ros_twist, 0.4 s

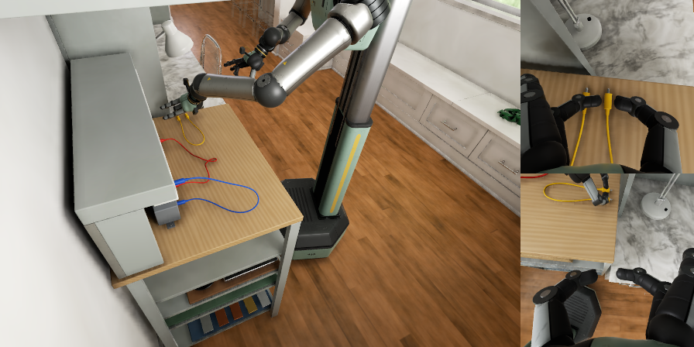R 410 -118 120, 63 20 -75, 45 -88 14, 24, tips 0 -22 129, 23 102 129, 0 20 130, -23 103 129. L 645 -24 32, 35 -55 -76, -91 -39 -15, 16, tips 0 19 129, 23 -99 133, 0 -15 130, -23 -99 133. Base. Camera 473 1108 783, -11 -69 -71, -99 11 5

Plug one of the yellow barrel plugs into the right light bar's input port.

right_twist: {linear: {x: 0.000, y: 0.000, z: 0.000}, angular: {x: 0.00, y: 0.00, z: 0.00}}
right_gripper: {position: 0.024}
right_thumb: {thumb_x: 0.000, thumb_y: 0.000, thumb_z: 0.000}
right_index: {index_x: 0.000, index_y: 0.000, index_z: 0.000}
right_middle: {middle_x: 0.000, middle_y: 0.000, middle_z: 0.000}
right_ring: {ring_x: 0.000, ring_y: 0.000, ring_z: 0.000}
left_twist: {linear: {x: 0.003, y: 0.004, z: -0.026}, angular: {x: 0.00, y: 0.00, z: 0.00}}
left_gripper: {position: 0.019}
left_thumb: {thumb_x: 0.000, thumb_y: 0.000, thumb_z: 0.000}
left_index: {index_x: 0.000, index_y: 0.002, index_z: 0.002}
left_middle: {middle_x: 0.000, middle_y: 0.000, middle_z: 0.000}
left_ring: {ring_x: 0.000, ring_y: 0.003, ring_z: 0.003}
cmd_vel: {linear: {x: 0.000, y: 0.000}, angular: {z: 0.000}}
